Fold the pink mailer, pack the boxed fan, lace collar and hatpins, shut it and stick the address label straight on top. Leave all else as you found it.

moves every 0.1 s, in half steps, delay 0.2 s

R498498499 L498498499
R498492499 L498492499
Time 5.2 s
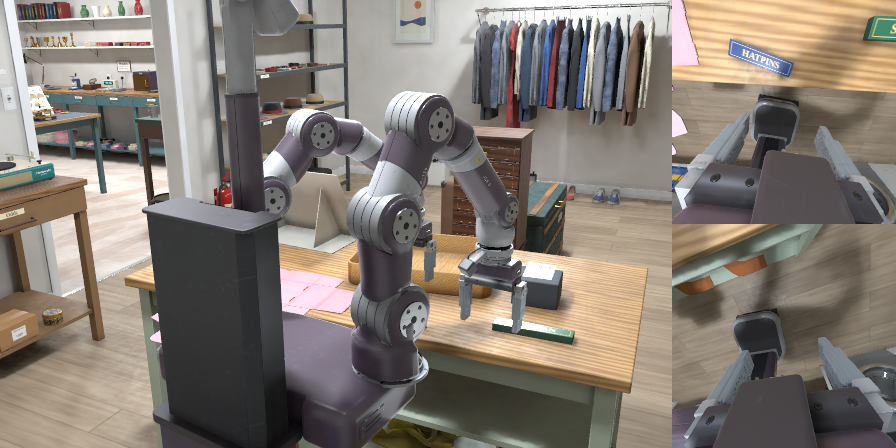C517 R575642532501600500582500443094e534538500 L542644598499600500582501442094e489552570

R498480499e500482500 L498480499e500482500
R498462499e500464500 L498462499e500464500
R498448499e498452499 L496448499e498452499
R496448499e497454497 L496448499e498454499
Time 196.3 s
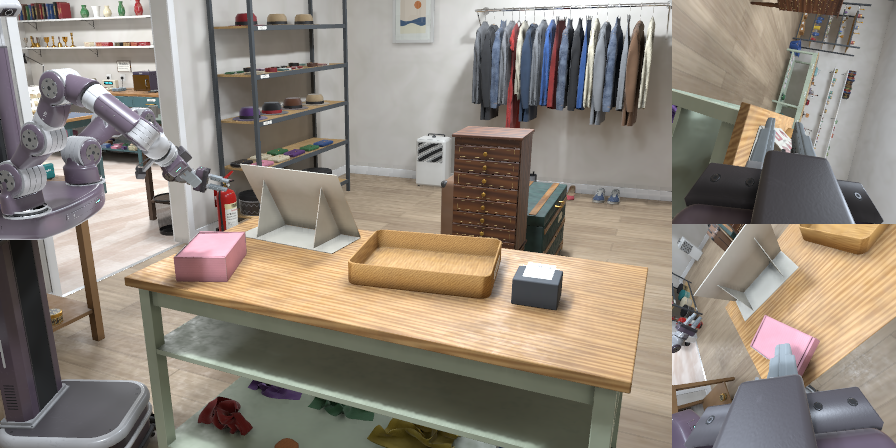C517 R402605691540570559552536423000e321535677 L388656887596528498528404499026e315581856

hold
B498501496
B491504485
B482508469
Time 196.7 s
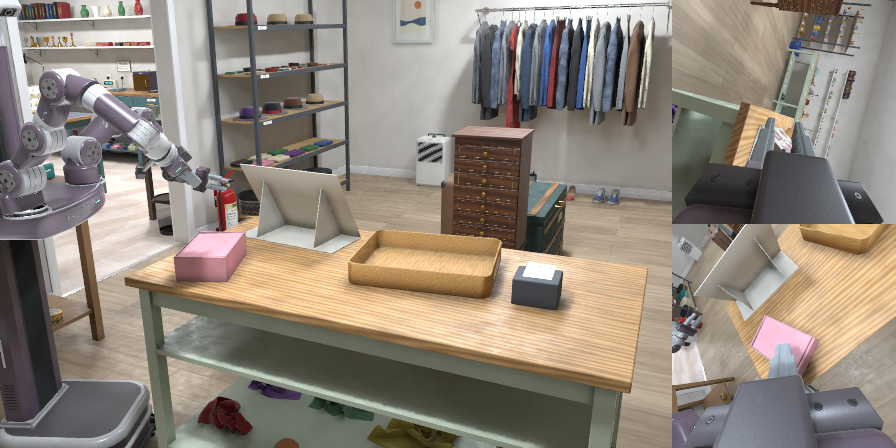C517 R402605690540570559552536423000e321535677 L388656887596528498528404499026e315581856

B472513453
B465517440
B460520432
B460521429
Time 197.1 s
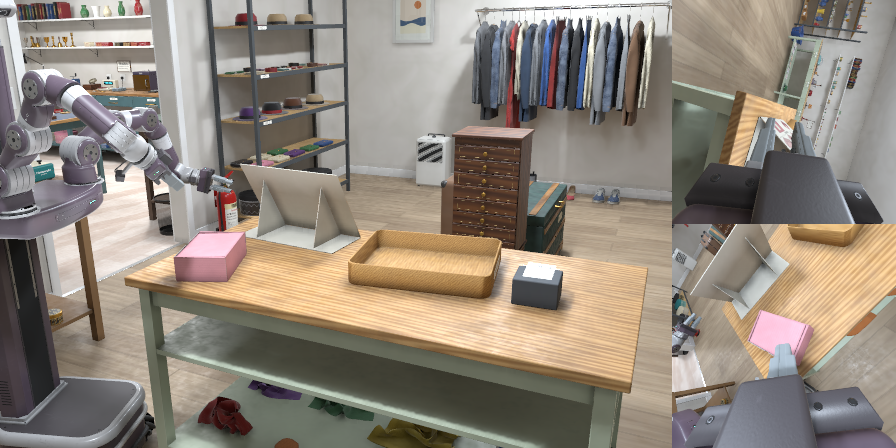C517 R388605681546570555544536418000e309535676 L394656878595528488527404496026e317581855

B460520430
B463519435
B468516445
B475512457
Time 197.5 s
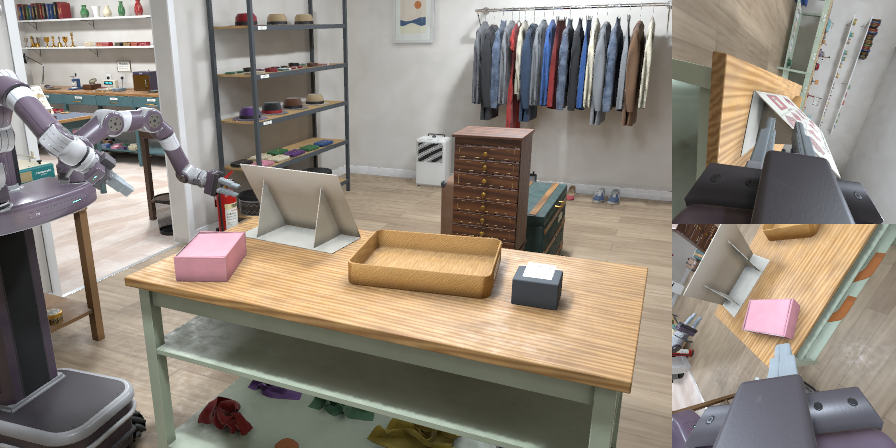C517 R357605668556570545526536411000e279535679 L403656859591528469526404491026e324581852

B485507473
L501498496
B499504498
B500509501
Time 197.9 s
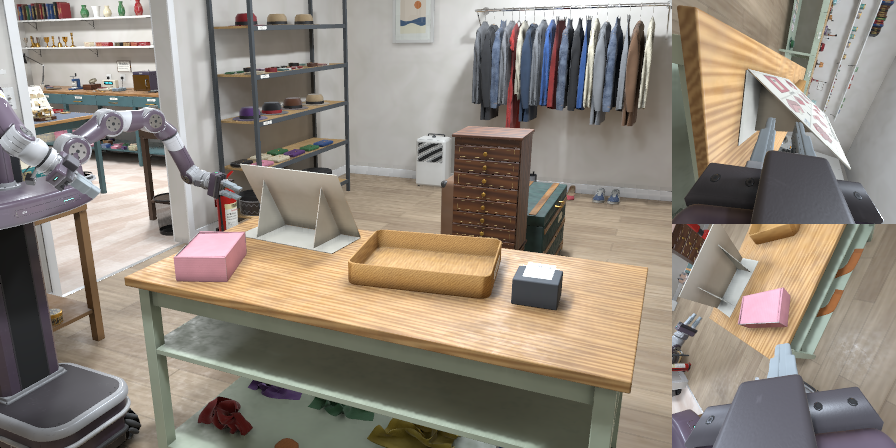C517 R339604664561570538517536408000e261535683 L406656849587527459525404488026e327581850

B500517501
B500523501
B500529500
B500535500
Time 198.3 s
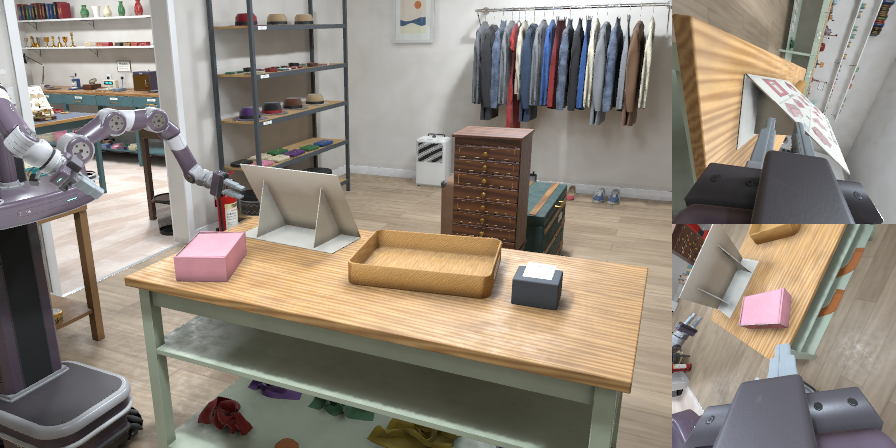C517 R342605667561570539517536408000e262535687 L409656852587528460525404488026e329581853

B500541500
B500546500
B500552500
B500556500
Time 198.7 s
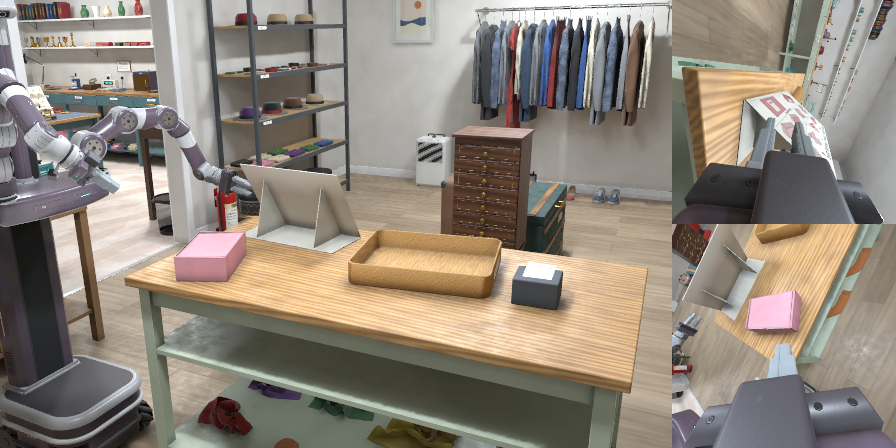C517 R349605681561570538517536408000e269535699 L416656866587528460525404488026e335581865

B500561500
B500564500
B500567500
B500570500
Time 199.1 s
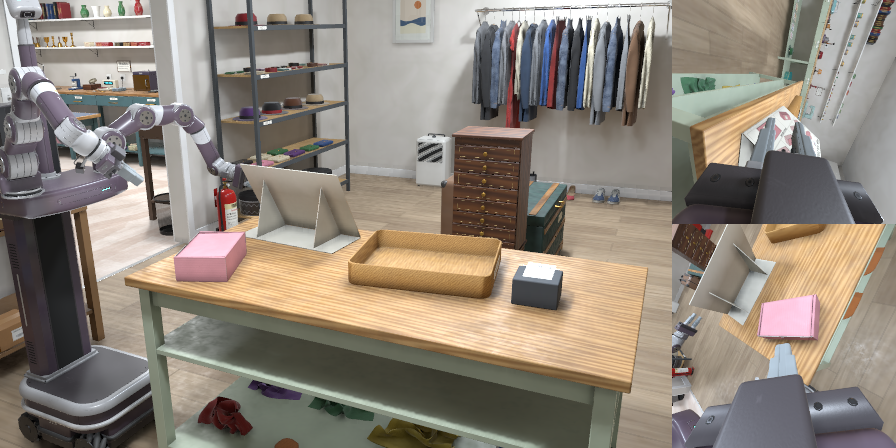C517 R359605699561570538517536408000e279535719 L425656884587528460525404488026e346581886

B500573500
B500574500
B500574500
B500576500
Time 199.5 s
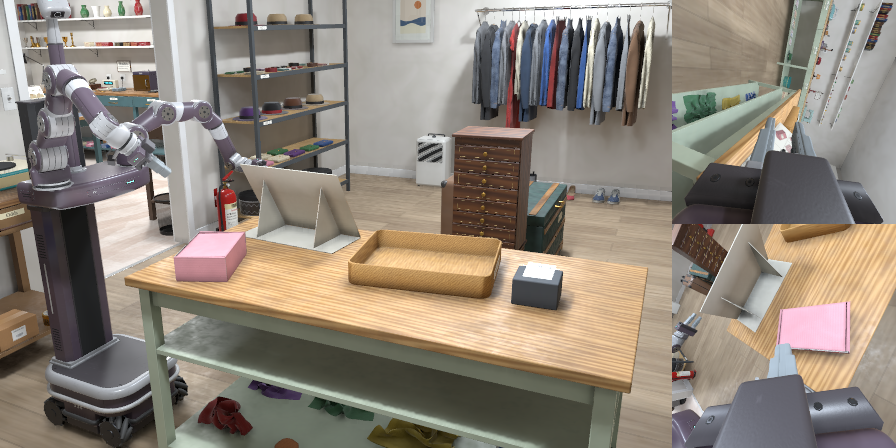C517 R374605728561570538517536408000e293535745 L441656913587528460525404488026e360581911

B500575500
B500575500
B500575500
B500571500
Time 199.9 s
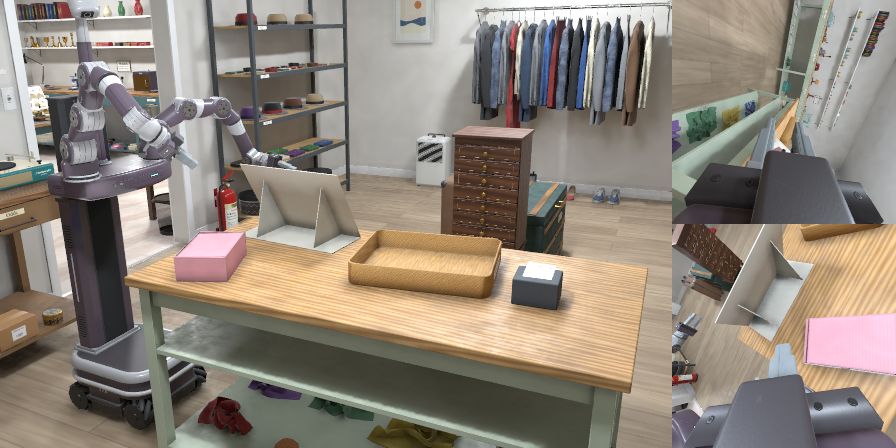C517 R389605756561570538517536408000e308535773 L456656941587528460525404488026e374581939

B500571500
B500567500
B500563500
B500560500
